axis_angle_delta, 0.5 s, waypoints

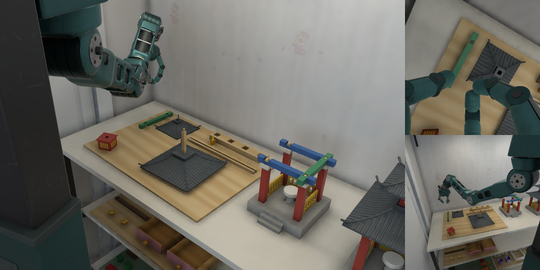R 683 193 197, 26 -9 -96, -32 -95 0, 17, tips 0 -33 153, 8 5 153, -7 4 152. Base. Camera -465 -523 732, 79 36 -50, 42 -91 2

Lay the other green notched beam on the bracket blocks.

position: 0.9 -0.4 -14.0; gripper: 1.7; thumb: 0.0 0.1 0.0; index: -0.1 0.0 0.0; middle: 0.1 0.0 0.0
base: 0.0 0.0 0.0
